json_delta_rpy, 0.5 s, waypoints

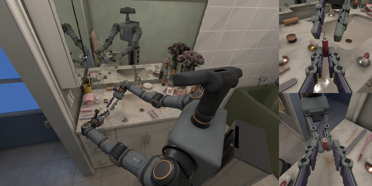R 668 -106 137, 8 88 -47, 100 -9 0, 28. L 667 -72 99, 17 -95 -26, -98 -17 0, 9. Camera 94 393 865, 40 -67 -62, -84 -54 4

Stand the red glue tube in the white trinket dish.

{"right": {"position": {"x": 1.3, "y": 12.9, "z": -4.8}, "rotation": {"roll": 0.1, "pitch": -0.1, "yaw": 0.0}}, "left": {"rotation": {"roll": 0.0, "pitch": -0.1, "yaw": 0.0}, "grip": 0.00}}
